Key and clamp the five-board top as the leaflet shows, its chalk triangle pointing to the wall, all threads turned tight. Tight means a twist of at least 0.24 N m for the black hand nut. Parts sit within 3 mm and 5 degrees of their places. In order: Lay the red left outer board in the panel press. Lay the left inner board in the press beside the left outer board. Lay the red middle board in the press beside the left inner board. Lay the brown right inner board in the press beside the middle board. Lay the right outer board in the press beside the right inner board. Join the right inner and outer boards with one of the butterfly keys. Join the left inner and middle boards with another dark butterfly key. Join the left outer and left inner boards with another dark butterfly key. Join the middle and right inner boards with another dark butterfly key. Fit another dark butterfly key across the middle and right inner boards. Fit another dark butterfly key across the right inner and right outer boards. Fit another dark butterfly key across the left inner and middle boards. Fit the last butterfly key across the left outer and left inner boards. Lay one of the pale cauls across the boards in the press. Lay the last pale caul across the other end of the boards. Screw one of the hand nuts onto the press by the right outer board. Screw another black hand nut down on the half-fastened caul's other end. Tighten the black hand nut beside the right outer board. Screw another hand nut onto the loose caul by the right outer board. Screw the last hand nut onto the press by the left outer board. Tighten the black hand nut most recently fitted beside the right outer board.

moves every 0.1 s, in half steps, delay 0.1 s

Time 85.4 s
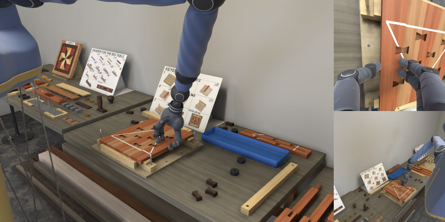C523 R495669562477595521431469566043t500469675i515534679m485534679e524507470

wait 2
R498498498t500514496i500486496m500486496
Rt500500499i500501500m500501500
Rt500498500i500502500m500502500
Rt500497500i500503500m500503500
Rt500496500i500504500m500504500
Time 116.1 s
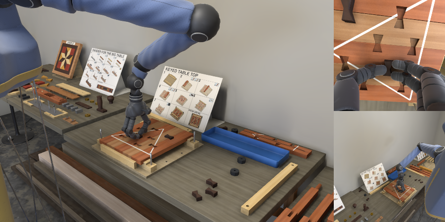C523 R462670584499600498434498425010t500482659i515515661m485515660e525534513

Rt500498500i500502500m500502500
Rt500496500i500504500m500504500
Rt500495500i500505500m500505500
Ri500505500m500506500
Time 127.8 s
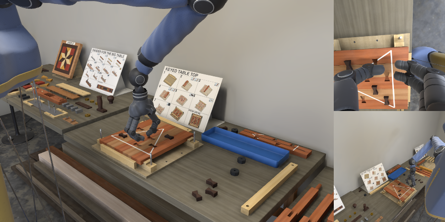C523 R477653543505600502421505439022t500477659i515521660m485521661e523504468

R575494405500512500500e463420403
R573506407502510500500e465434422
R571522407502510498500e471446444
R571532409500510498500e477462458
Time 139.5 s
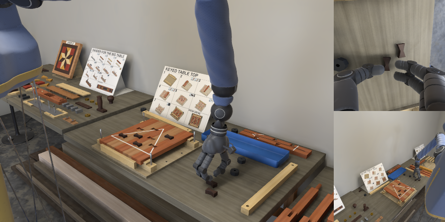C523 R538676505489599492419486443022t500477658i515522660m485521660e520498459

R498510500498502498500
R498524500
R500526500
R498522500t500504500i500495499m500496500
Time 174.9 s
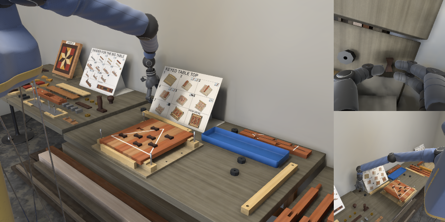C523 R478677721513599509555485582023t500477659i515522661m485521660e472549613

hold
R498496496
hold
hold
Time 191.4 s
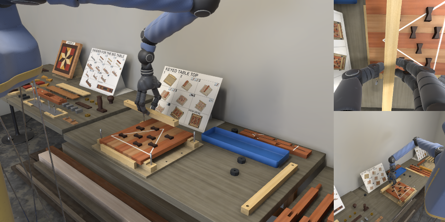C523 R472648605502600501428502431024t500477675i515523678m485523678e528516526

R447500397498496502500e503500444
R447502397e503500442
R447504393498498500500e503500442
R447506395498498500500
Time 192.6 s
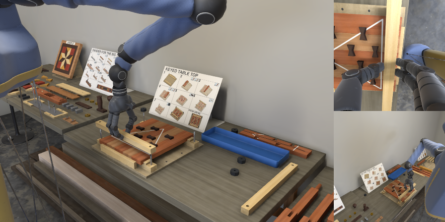C523 R449654559501600500431501428024t500477675i515523678m485523678e528520504

hold
hold
R498504500498498500500
R498510502496498500500
R498510500
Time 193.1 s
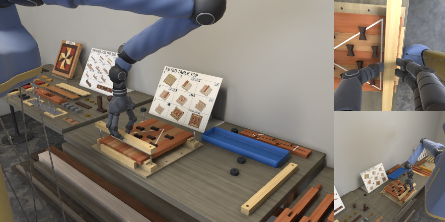C523 R449655559501600499432500427024t500477675i515523678m485523678e528521506

R498508500
R498508498e498498500
R496508498
R496504500
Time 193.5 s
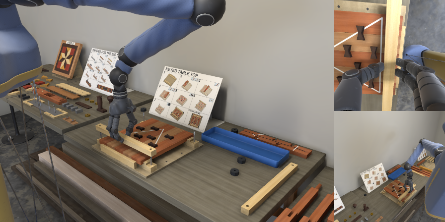C523 R449658559501600498432500427024t500477675i515523678m485523678e528521507

hold
hold
R498510498
R498524500
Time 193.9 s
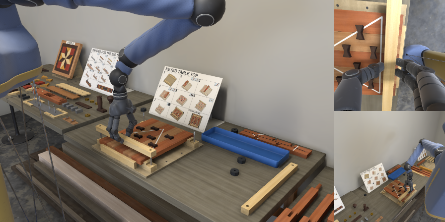C523 R449660559501600498432500427024t500477675i515523678m485523678e528522508

R498524500
R498518500
R496510498
R496506498t500520492i500482494m500482494
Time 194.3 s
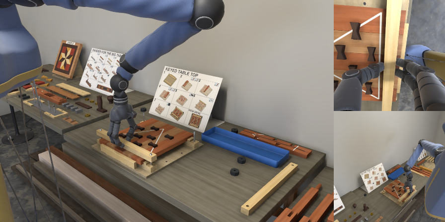C523 R449665560501600498432499427024t500477675i515523678m485523678e528524509

Rt500507498i500494498m500494498
Rt500499500i500501500m500501500
Rt500498500i500502500m500502500
Rt500497500i500503500m500503500
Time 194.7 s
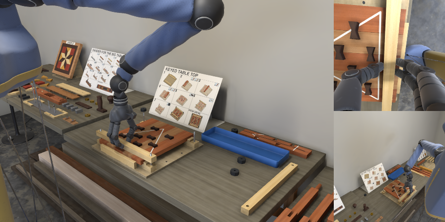C523 R449665559501600498432499427028t500475676i515525678m485525678e528525509

Ri500503500m500503500
R498498500t500498500
Ri500503500m500503500
Rt500498500
Rt500498501
Rt500498501
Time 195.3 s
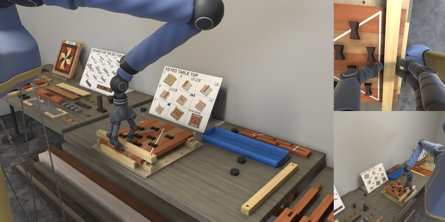C523 R449665560501600498432499427036t500470676i515529678m485529678e527525509

Rt500498501
hold
R498494498
R500484498
R508470496500504498500
R528458486500510500500
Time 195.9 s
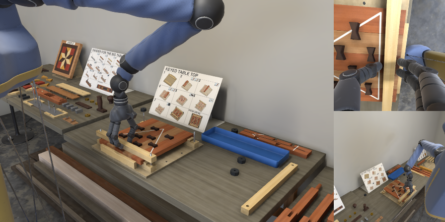C523 R450663559501600498431500427037t500469677i515529678m485529678e528523507

R550454475500516500500
R578460465500526500500
R597470459500532500500
R607480453500534500500
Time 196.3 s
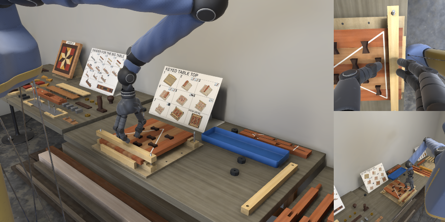C523 R464655553501600498420500439037t500469677i515529678m485529678e526512483

R611486452500534498500
R609492453500534498500
R611496452500536498500e471466408
R609500453502534498500e473474420
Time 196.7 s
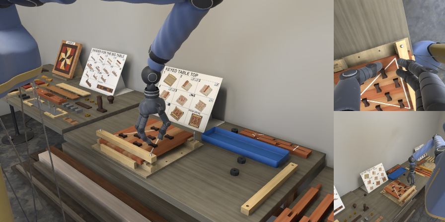C523 R489653543500600498407499463037t500469677i515529678m485529678e520503460

R609502453502534500500e475478436
R609504453500534500500e477484450
R609506453500534498500e484490464
R607508453500534496500e488492474
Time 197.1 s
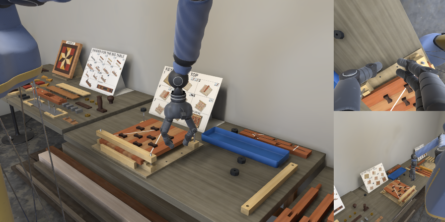C523 R514654532499600498401499489037t500469677i515529678m485529678e515499449

R607510451500534498500e492494484
R609512453500534498500e496500490
R609514451500536498500e500504500
R607514453500536498500e504506506
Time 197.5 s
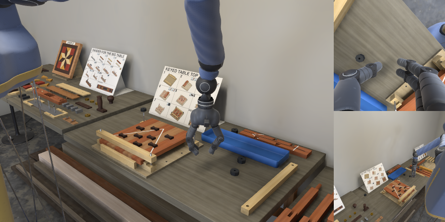C523 R542658520498600499402499520037t500469677i515529678m485529678e514498446

R607516453500534496500
R607518455500532496500
R607518453500534498500
R605520453500534498500
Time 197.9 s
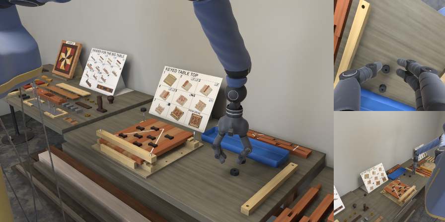C523 R566663510498600499411499545037t500469677i515529678m485529678e516500450

R605522453500534496500
R595520459500530496500
R586516463500526496500
R562510471500520496500
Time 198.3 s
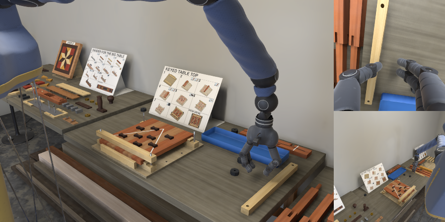C523 R586668501498600500422499563037t500469677i515529678m485529678e520504461

R536504482500514498500
R514500492
R502498498
hold
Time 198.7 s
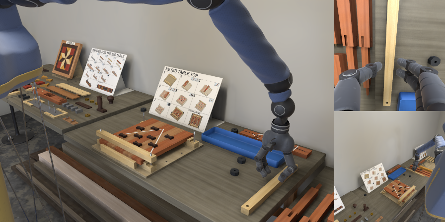C523 R594670498499600500428499570037t500469677i515529678m485529678e522505464

hold
R496516500
R494536500
R496538500
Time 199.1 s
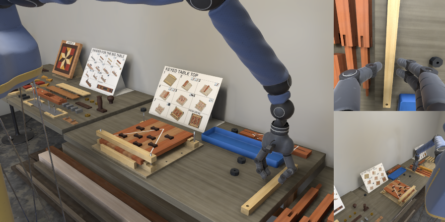C523 R594674498499600499428500570037t500469677i515529678m485529678e523507467

R496528500
R496516498
R496508498t500505500i500496500m500496500
R496502500500500498500t500511500i500489500m500489500
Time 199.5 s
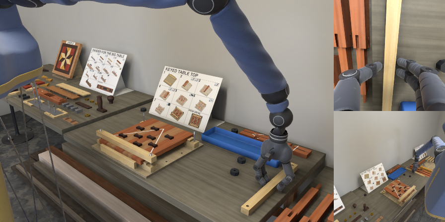C523 R594680498499600499428500570036t500470677i515529678m485529678e524509471

Rt500508498i500495499m500495499
Rt500501500i500498500m500498500
Rt500510497i500494498m500494498
Rt500521492i500484495m500484495
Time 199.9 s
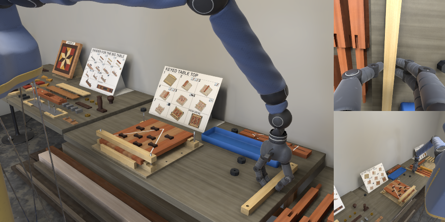C523 R594680498500600499428500570027t500475677i515524678m485524678e524510471

Rt500531485i500477491m500476491
Rt500530486i500477491
Ri500476491m500476491
hold
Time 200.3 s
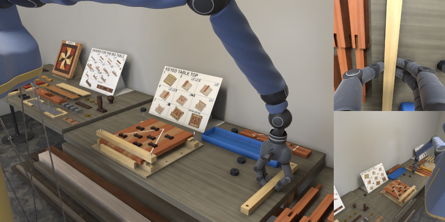C523 R594680498500600499428500570024t500478676i515524678m485523678e524510471

hold
hold
hold
R498494498
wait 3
R494480502
R490464506500498500500
R480446518500492500500
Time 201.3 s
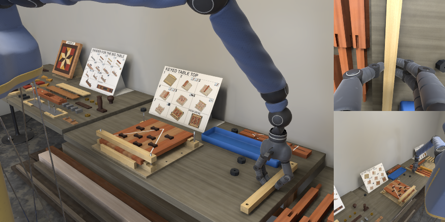C523 R593676499500600499428500569024t500478676i515523678m485523678e523508468

R466434532500486500500
R449436553500478500500
R435444569500472502500
R427456581500468502500
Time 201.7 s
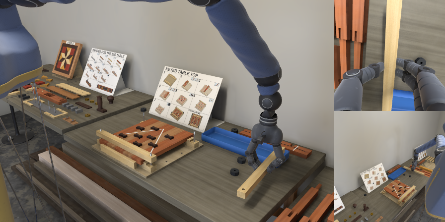C523 R583663510501600499417501556023t500478676i515523678m485523678e520502458

R423466587500466502500
R423470587500466502500
R421470589500464502500
R421470585500466502500
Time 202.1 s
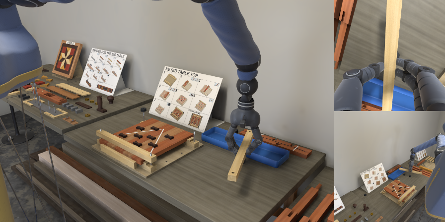C523 R567657529501600499405501532023t500478676i515523678m485523678e520501458

R419472587500466502500
R421474585500464502500
R421476587500464500500
R419478589500464500500
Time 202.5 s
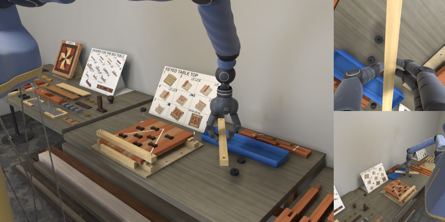C523 R550651549501600499400501505023t500478676i515523678m485523678e522503464

R421480585500466502500
R419482587500466502500
R419486585500464500500
R419492589500464500500e519518574
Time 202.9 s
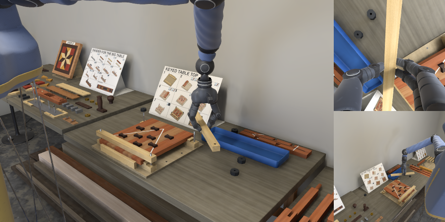C523 R532648568502600499403501477023t500478676i515523678m485523678e525507476

R421498587500464502500e517518582
R421500587500464502500e515516588
R419506585500464500500
R421506585500466500500
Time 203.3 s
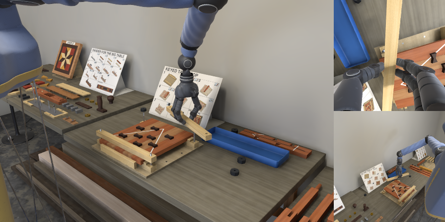C523 R515649588501600499413501451023t500478676i515523678m485523678e528511495

R421508583500466502500
R427508577502468500500
R437510565502472500500
R455510545500480500500
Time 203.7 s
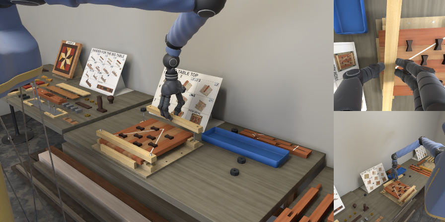C523 R500652605501600500427501431023t500478676i515523678m485523678e529516515

R474506526500490500500
R488502510
hold
hold
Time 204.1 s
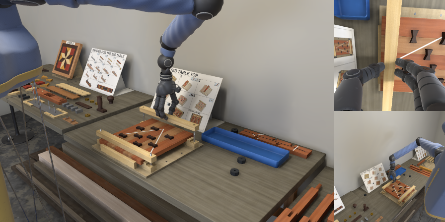C523 R497654609501600500430500428023t500478676i515523678m485523678e528517520

hold
R498500500496498504500t500528487i500476490m500476490
R500506500492498506500
R500508502494500504500e498500522
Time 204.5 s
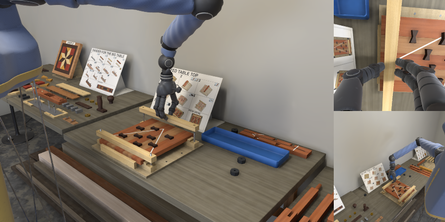C523 R497655609499600497431497428023t500477676i515523678m485523678e528518522

R498508500
R498508498
R498510496
hold
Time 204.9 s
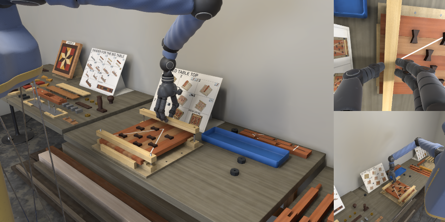C523 R497658609498600496431495428023t500477676i515523677m485523678e528518524

hold
hold
R498510498498500500500
R498522498
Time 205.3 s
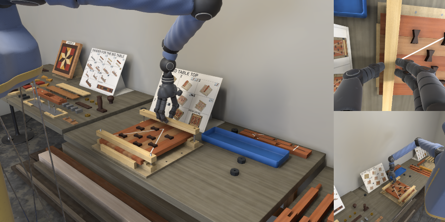C523 R497659609498600495431495428023t500477676i515523677m485523677e528519524

R498524498498500502500
R498518498
R498510498
R498506498t500521491i500482493m500482493
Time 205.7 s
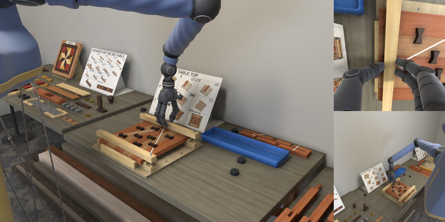C523 R497664609497600494431493428023t500477676i515523677m485523677e527521526

Rt500507498i500494498m500494498
Rt500499500i500501500m500501500
Rt500498500i500502500m500502500
Rt500497500i500503500m500503500
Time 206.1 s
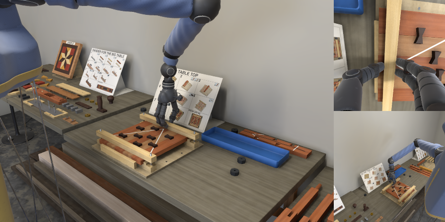C523 R497665609497600494431494428028t500475676i515526678m485526678e527521526

Rt500496500i500503500m500503500
Ri500503500m500503500
Rt500497500
Rt500497500
hold
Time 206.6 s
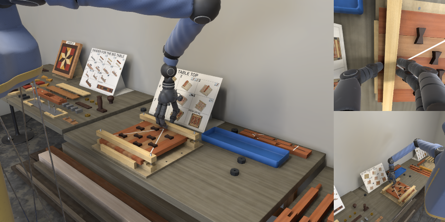C523 R497665609497600494431494428037t500470676i515529678m485529678e527521526

hold
hold
R498472498502500498500
R498448498504500496500
R496440498508500496500
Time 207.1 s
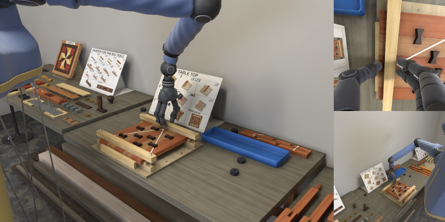C523 R498659609498600496431496428037t500469676i515529678m485529678e528519523

R494444498508500496500
R498464498
R498490500502500500500
hold
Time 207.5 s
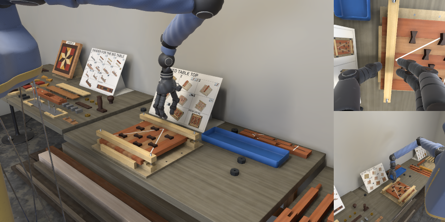C523 R497652609500600500431500428037t500469676i515529678m485529678e528516518

hold
R496496498
hold
R496496496
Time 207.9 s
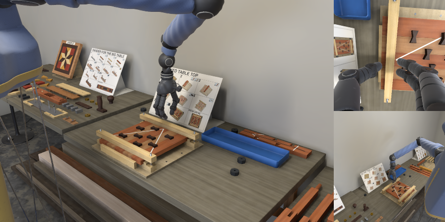C523 R497652609500600500431500428037t500469676i515529678m485529678e528516518

hold
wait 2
Rt500497502i500503501m500503501
Rt500482506i500518505m500518505
Rt500465506i500536505m500536505
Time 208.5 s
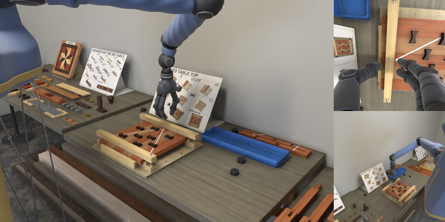C523 R497652609500600500431500428047t500464679i515534680m485534680e528516518

Rt500451501i500552500m500552500
Rt500458496
Rt500475495i500528494m500528494
Rt500485495
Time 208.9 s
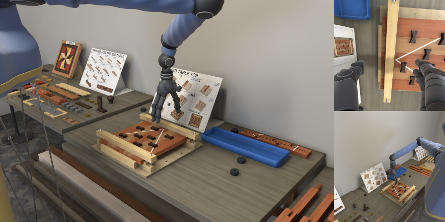C523 R497652609500600500431500428148t500414679i515584680m485584680e528516518

Ri500506498m500506498
Rt500495498
R500492498t500508500i500491500m500491500
R506482500500502500500t500513500i500488500m500488500
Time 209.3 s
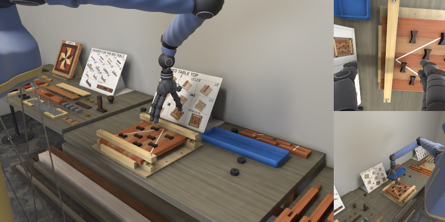C523 R497652608500600500431500428152t500409677i515588678m485588678e528516518

R524474504500510500500t500512500i500489500m500489500
R550468507500518500500t500509499i500490499m500489499e502484490
R576468511500524500500t500507500i500489500m500489500e502482490
R596474513498530498500t500507500i500489500m500489500
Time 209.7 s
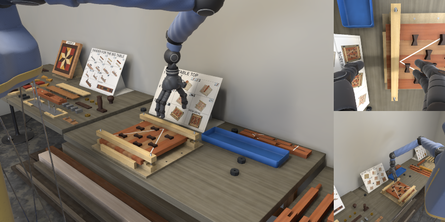C523 R508646610500600500422500437126t500424677i515572678m485572678e529513515

R610480514498534498500t500506500i500488500m500488500
R612484514500536498500t500507500i500488500m500488500
R614486514500536498500t500507500i500488500m500488500
R612488514500536498500t500508500i500488500m500488500
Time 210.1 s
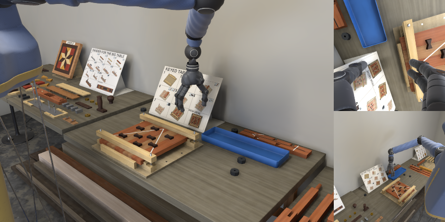C523 R537643614499600499407499463101t500433677i515557678m485556678e529513516

R614490514500538498500t500509500i500488500m500488499e498500532
R614494514500538496500t500509500i500488495m500488494
R614498514500536496500t500510500i500488489m500488488
R608506513500534496500t500510500i500487483m500487484
